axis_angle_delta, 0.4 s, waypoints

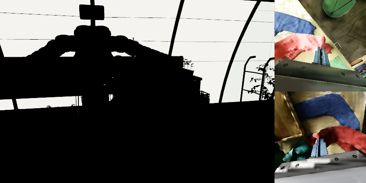R 764 43 971, 0 -1 -100, -100 0 0, 3. L 539 162 971, 0 0 -100, -58 81 1, 4. Base. Camera 1862 -9 1282, -95 22 -23, 22 98 1

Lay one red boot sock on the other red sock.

right position: 3.9 6.1 -10.6; rotation: -0.98 0.18 0.03 0.1; gripper: 0.0
left position: 2.5 7.0 -10.6; rotation: -0.52 0.23 0.82 0.1; gripper: 0.6
base: 0.0 0.0 0.0
